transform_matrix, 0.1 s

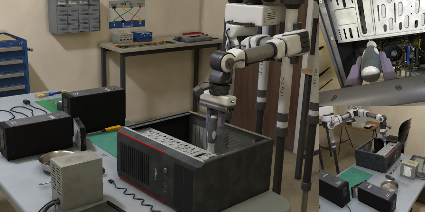R 737 303 231, 10 -1 -99, 6 -100 2, 31. Base. Camera 1837 1257 731, -64 -71 -28, -75 67 1
matrix: 0.993 0.063 0.103 0.737 0.064 -0.998 -0.009 0.303 0.102 0.016 -0.995 0.231; gripper: 0.031
base: 0.000 0.000 0.000

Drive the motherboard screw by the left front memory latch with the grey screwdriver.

matrix: 0.874 -0.475 0.097 0.736 -0.476 -0.879 -0.014 0.306 0.092 -0.034 -0.995 0.228; gripper: 0.022
